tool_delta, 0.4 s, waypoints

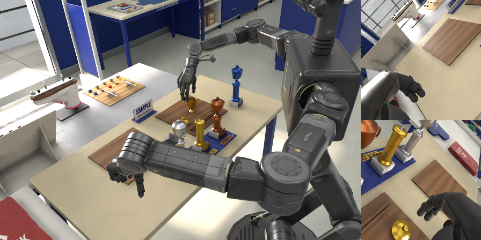R 2 779 1320, 0 100 -2, -48 -2 -88, 71, tips 15 3 124, 24 89 125, 7 89 125, -10 40 66, -21 39 59. L -167 630 594, 0 100 -1, 58 0 -82, 65, tips 15 -7 124, 24 -87 126, 6 -87 125, -10 -40 66, -21 -39 59. Base. Camera 926, -3 58 82, 100 6 0

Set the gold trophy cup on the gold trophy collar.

R478443535502500497499t500500500i500500500m500500500r500500500l500500500 L500500500500500500501t500500500i500499500m500500500r500500499l500500498 B500500500
